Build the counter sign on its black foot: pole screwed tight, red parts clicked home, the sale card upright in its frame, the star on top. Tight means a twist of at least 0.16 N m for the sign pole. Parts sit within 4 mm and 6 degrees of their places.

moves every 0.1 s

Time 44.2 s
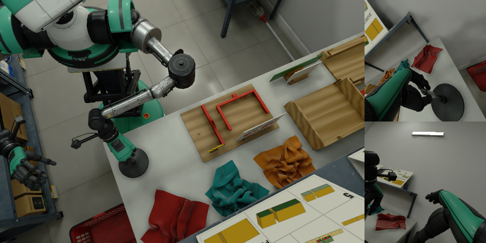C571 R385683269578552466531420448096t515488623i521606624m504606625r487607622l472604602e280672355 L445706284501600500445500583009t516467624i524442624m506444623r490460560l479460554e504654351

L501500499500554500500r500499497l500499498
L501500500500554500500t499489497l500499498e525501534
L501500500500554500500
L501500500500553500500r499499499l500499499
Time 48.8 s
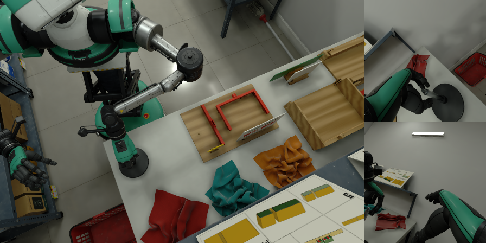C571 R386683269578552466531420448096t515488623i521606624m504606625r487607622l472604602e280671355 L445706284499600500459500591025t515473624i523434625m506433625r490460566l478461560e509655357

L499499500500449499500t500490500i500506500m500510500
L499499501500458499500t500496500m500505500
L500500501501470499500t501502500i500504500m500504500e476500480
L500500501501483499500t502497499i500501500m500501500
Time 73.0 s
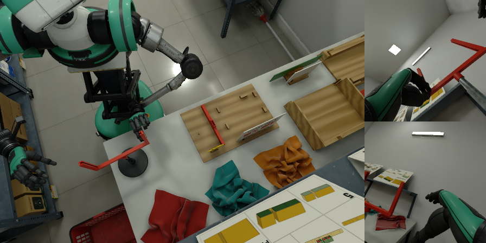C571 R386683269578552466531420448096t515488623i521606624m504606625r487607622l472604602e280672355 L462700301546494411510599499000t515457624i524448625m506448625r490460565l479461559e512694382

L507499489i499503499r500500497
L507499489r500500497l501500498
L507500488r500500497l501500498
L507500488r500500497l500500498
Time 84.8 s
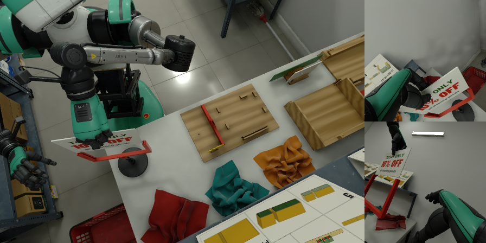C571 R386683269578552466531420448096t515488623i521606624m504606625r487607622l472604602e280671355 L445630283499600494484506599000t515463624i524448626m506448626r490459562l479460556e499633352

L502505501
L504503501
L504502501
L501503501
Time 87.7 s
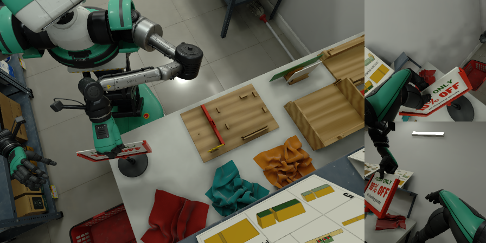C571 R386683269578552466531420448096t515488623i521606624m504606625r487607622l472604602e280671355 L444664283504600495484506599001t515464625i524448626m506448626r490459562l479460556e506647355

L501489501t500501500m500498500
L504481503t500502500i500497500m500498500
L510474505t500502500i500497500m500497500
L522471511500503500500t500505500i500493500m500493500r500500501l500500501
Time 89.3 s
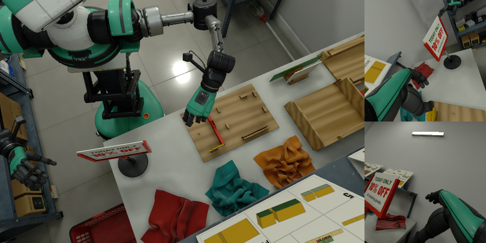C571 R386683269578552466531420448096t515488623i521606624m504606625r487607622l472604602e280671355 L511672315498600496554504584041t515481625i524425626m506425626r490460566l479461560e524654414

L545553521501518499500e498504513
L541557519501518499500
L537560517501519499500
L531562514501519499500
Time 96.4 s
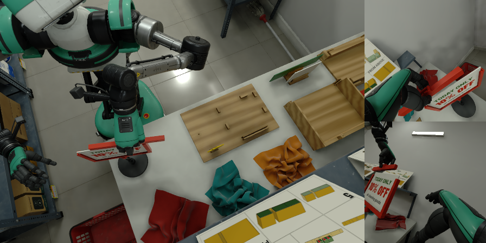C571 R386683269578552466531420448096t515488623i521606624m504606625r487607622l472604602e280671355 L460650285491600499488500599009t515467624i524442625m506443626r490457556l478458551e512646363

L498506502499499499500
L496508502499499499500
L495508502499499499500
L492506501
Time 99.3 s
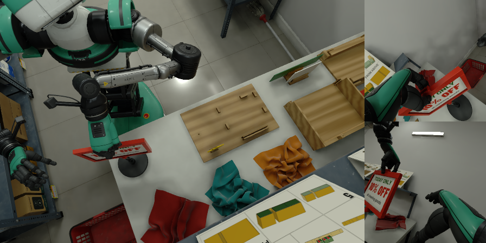C571 R386683269578552466531420448096t515488623i521606624m504606625r487607622l472604602e280671355 L444658284503600499486502599009t515467624i524442625m506443626r490457556l478458551e504645353

L500497500t500501500i500499500m500499500
L501492501t500501500i500499500m500499500
L505482501t500501500i500498500m500498500
L511474502t500502500i500498500m500498500
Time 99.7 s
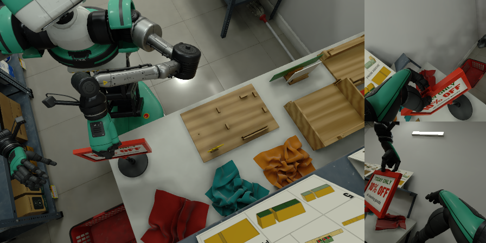C571 R386683269578552466531420448096t515488623i521606624m504606625r487607622l472604602e280671355 L445655284504600499486501599013t515469624i524441625m506441626r490457556l478458551e504643353

L523472504t500505500i500494500m500493500r500501501l500501501
L538476506501498501500t500509500i500490501m500488500r500501502
L553487507501497501500t500507500i500491500m500490499r500502506l500501504e521501525
L563497508501496501500r500501504l501502506e525507531
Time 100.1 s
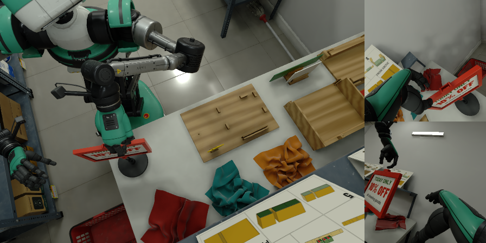C571 R385683269578552466531420448096t515488623i521606624m504606625r487607622l472604602e280671355 L459646286503600500484501599030t514476624i524431625m506430626r490458558l478459552e509642359

L567508509502495501500i500498500r500502507e526511536
L567517509502495500500r500501505l500500503
L565524509501495500500l500500502
L563531509501495500500r500500502
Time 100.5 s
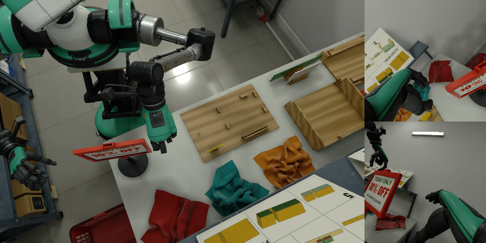C571 R386682269578552466531420448096t515488623i521606624m504606625r487607622l472604602e280671355 L483650289502600502479499598034t514478624i524429625m506429625r490460565l478460557e519648375

L561535509502495500500
L558538508502496500500l501500501
L554542507501496501500t501500500
L550545506501496501500
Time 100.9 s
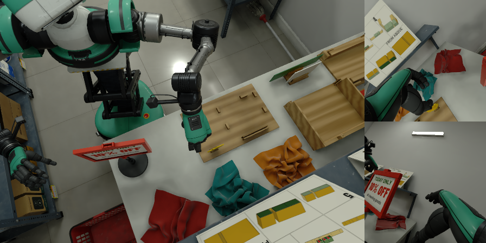C571 R386683269578552466531420448096t515488623i521606624m504606625r487607622l472604602e280671355 L511668293500600504472496596034t514478624i524429625m506429625r490460566l479460559e524653389

L547548506501496500500l500501501
L544550506501496500500
L541553506501495501500
L536554505501495501500
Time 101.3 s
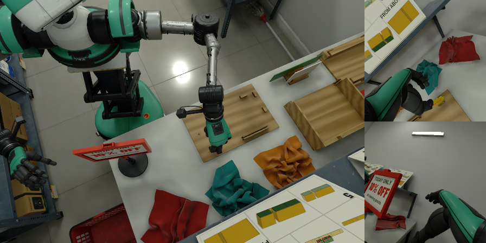C571 R386683269578552466531420448096t515488623i521606624m504606625r487607622l472604602e280671355 L529689295498600506466493594034t515478624i524429625m506429625r490460566l479461560e525656399

L529552503501495500500
L521547502500496500500
L513536502500497500500
L507523501500497500500
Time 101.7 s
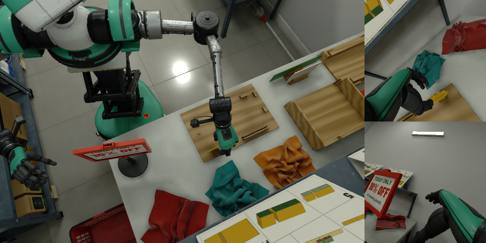C571 R386683269578552466531420448096t515488623i521606624m504606625r487607622l472604602e280671355 L539707296497600507461492592034t515478624i524429625m506429625r490460566l479461560e525657400

L502510500
hold
hold
hold
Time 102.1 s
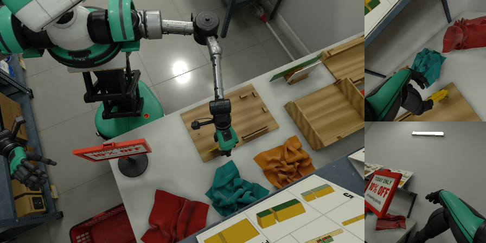C571 R386683269578552466531420448096t515488623i521606624m504606625r487607622l472604602e280671355 L540711296497600507459492591034t515478624i524429625m506429625r490460566l479461560e525658400

L500505501
L499511501t500497500i500503500m500502500
L498519501499500500500t500495500i500505500m500504500
L498523501t500495500i500505500m500504500
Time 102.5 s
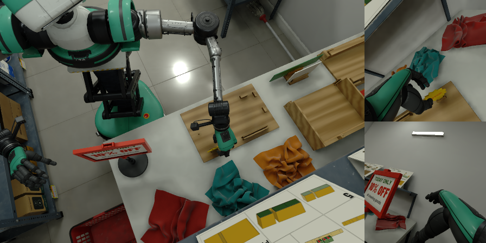C571 R386683269578552466531420448096t515488623i521606624m504606625r487607622l472604602e280671355 L539717297497600507459493591027t515474624i524433625m506431625r490460566l479461560e525658401

L499524501t500495500i500505500m500504500
L499522501499500500500t500496500i500505500m500504500
L499517500t500496500i500505500m500504500
L500512500t500496500i500506500m500504500
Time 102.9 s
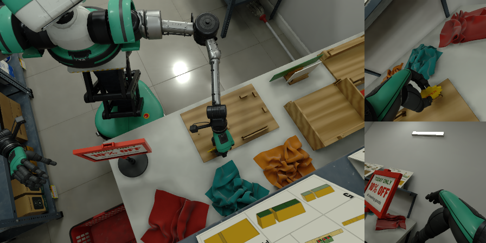C571 R386683269578552466531420448096t515488623i521606624m504606625r487607622l472604602e280671355 L539725297497600506459494591017t515469624i524439626m506436625r490460566l479461560e525659400

L500506500t500496500i500506500m500504500
Lt500496500i500506500m500504500
Lt500495500i500506500m500505500
Lt499495500i500506500m500505500
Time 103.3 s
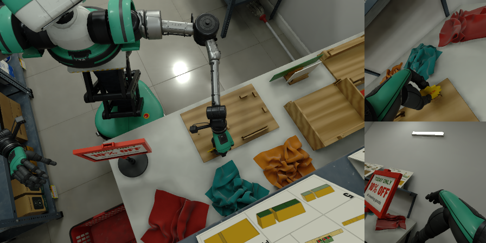C571 R386683269578552466531420448096t515488623i521606624m504606625r487607622l472604602e280671355 L539726297497600506459494591006t516464625i524446626m506441625r490460566l479461560e525659400

Lt499495500m500505500
Lt500499500i499502499m500505500
Lt500500499m500505500
Lt500497499i499504499m500500499
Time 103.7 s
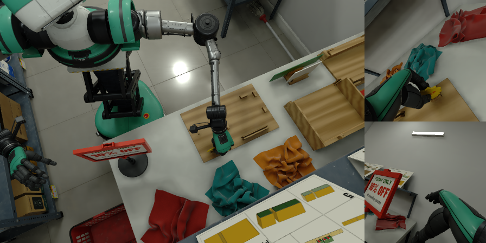C571 R386683269578552466531420448096t515488623i521606624m504606625r487607622l472604602e280671355 L539726297497600506459494591002t515464625i524448626m506446625r490460566l479461560e525659400

Lt500492498i499505499m500500499r500500498l500499498
L500499500r500500497l501500497
L500496500
L500492500r500500497l501500497
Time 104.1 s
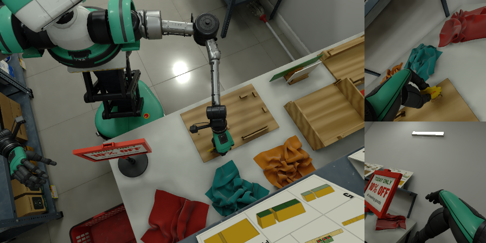C571 R386683269578552466531420448096t515488623i521606624m504606625r487607622l472604602e280671355 L539726297497600506459494591001t515463625i524448626m506446625r490460564l479461557e525659400

L500485500
L501480499r500499498
L501478499
L500482499m500503499r500499499l500499499
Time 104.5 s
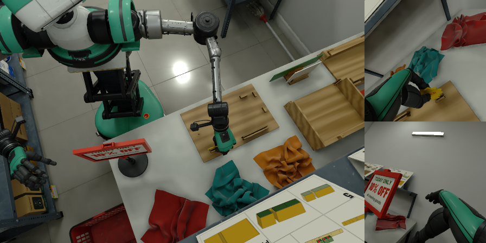C571 R386683269578552466531420448096t515488623i521606624m504606625r487607622l472604602e280671355 L539719297497600506459494591001t514462625i524449626m506445625r490459561l479461555e525658401

L500490499
hold
hold
hold
L498495498
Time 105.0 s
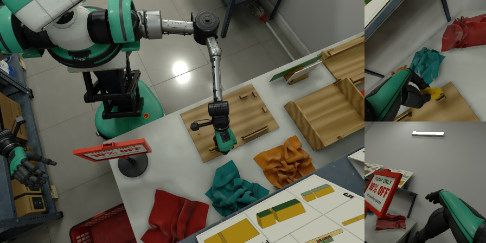C571 R386683269578552466531420448096t515488623i521606624m504606625r487607622l472604602e280671355 L539716296497600506459494591001t514462625i524449626m507445625r490459561l479460555e525658401

L496489494499501501500t502495499i500503499
L493480487497502502500
L489473480497502502500
L484464474496503503500l500500501
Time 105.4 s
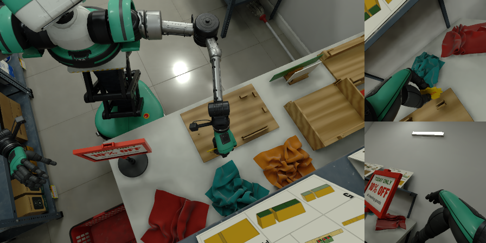C571 R386683269578552466531420448096t515488623i521606624m504606625r487607622l472604602e280671355 L537711292495600503461495592001t515463625i525449626m507446625r490459561l479460555e525658398

L478458470496503503500
L473454469496503503500
L468453470497503502500
L465453473497503502500
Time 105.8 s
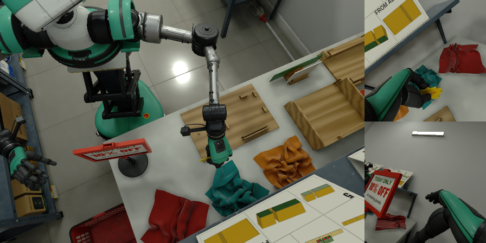C571 R386683269578552466531420448096t515488623i521606624m504606625r487607622l472604602e280671355 L526691278491600498465499594001t515463625i525449626m507446625r490459561l479460555e523659386

L461453477497502502500
L459454481497502502500e491490473
L457454485498502502500e490486475
L455456490e488487473
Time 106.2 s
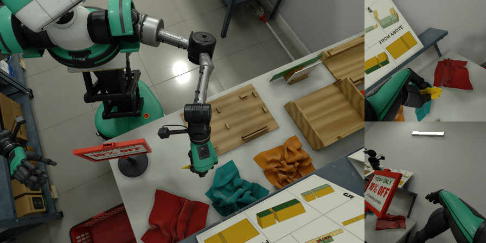C571 R386683269578552466531420448096t515488623i521606624m504606625r487607622l472604602e280671355 L509672270488599495468501595001t515463625i525449626m507446625r490459561l479460555e519655374

L453457494499500501500e487488474
L451459498e487486477
L450460502
L448462507
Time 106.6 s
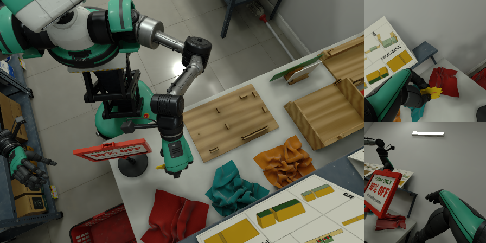C571 R386683269578552466531420448096t515488623i521606624m504606625r487607622l472604602e280671355 L491656268487599494468502595001t515463625i525449626m507446625r490459561l479460555e514650364

L447463510
L446467514
L446470518
L448475521e484483486
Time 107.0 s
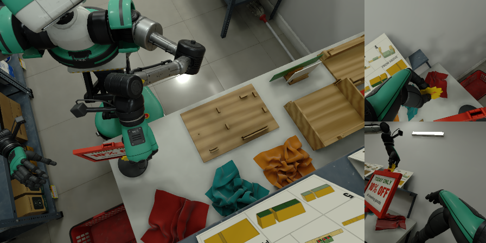C571 R386683269578552466531420448096t515488623i521606624m504606625r487607622l472604602e280671355 L466640274488599494468502595001t515463625i525449626m507446625r490459561l479460555e507643356

L451481522e485482490
L459488520e488487492
L468494517
L478497512
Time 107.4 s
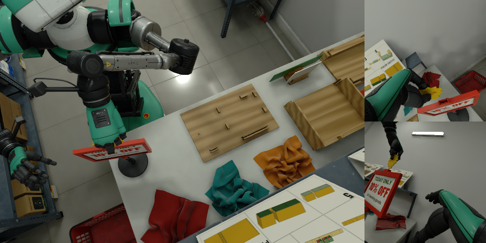C571 R386683269578552466531420448096t515488623i521606624m504606625r487607622l472604602e280671355 L449635282488599494468502595001t515463625i525449626m507446625r490459561l479460555e501637353

L486500508
L494501505
hold
hold
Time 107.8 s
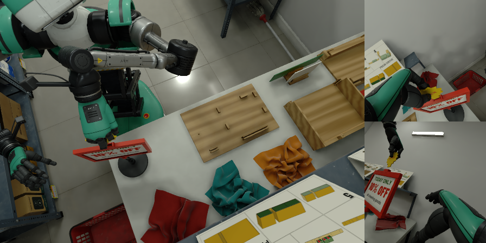C571 R386683269578552466531420448096t515488623i521606624m504606625r487607622l472604602e280671355 L445635285488599494468502595001t515463625i525449626m507446625r490459561l479460555e500637352

hold
L502502499501501501500
L503503498501502502500
L503504498501502502500
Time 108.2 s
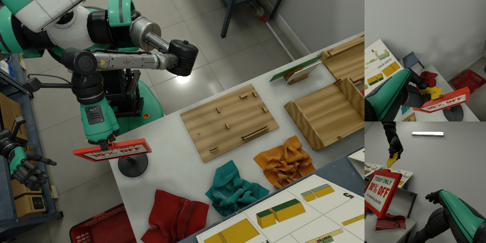C571 R386683269578552466531420448096t515488623i521606624m504606625r487607622l472604602e280671355 L446636284486599495470500595001t515463625i525449626m507446625r490459561l479460555e501638352

L502504499
L501505500500500501500
L500505501
L501504501500500499500
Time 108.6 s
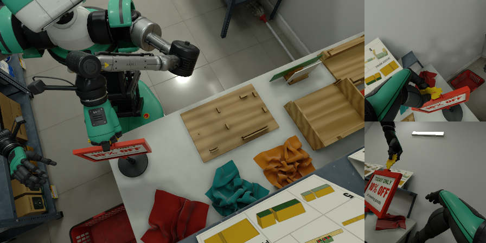C571 R386683269578552466531420448096t515488623i521606624m504606625r487607622l472604602e280671355 L446638284485599495470500595001t515463625i525449626m507446625r490459561l479460555e502639353

L502502500500500498500
L499502500501500495500
L495503500501500492500
L493504499501500491500e491490495
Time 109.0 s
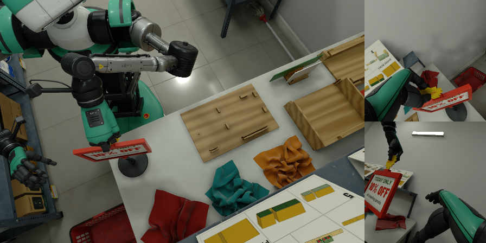C571 R386683269578552466531420448096t515488623i521606624m504606625r487607622l472604602e280671355 L446639284493600496470501596001t515463625i525449626m507446625r490459561l479460555e501639351

L493504499502500491500e491489496
L495504500501500493500e494491498
L497505500501500496500e497496499
Le499495501
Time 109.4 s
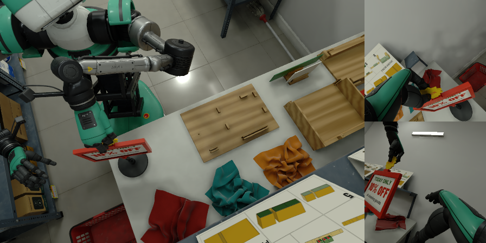C571 R386683269578552466531420448096t515488623i521606624m504606625r487607622l472604602e280671355 L444641284502600498471502596001t515463625i525449626m507446625r490459561l479460555e498635351

L499501500
hold
L500501500
hold
L500500501
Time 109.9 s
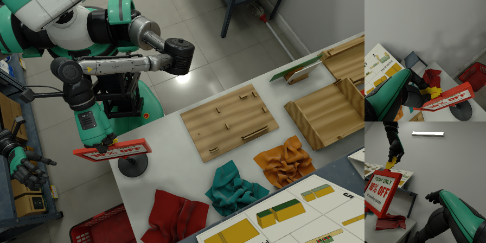C571 R386683269578552466531420448096t515488623i521606624m504606625r487607622l472604602e280671355 L444641284501600498471502596001t515463625i525449626m507446625r490459561l479460555e498635351

Lt501496499i499502499m500501499e501495503
Lt500499500i500501500
Lt500501500i500499500m500499500
Lt500501500i500499500m500499500
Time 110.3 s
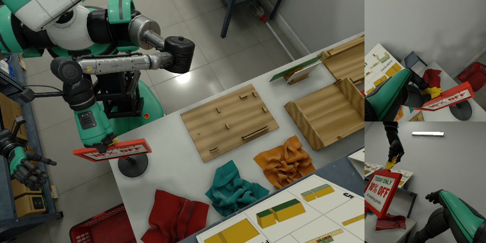C571 R386683269578552466531420448096t515488623i521606624m504606625r487607622l472604602e280671355 L444641284501600498471502596002t515464625i525448626m507445625r490459561l479460555e498633352

Lt500502500i500498500m500498500
Lt500502500i500497500m500497500
Lm500498500
Lt500499500i499496500m500500501r500500502l500500502
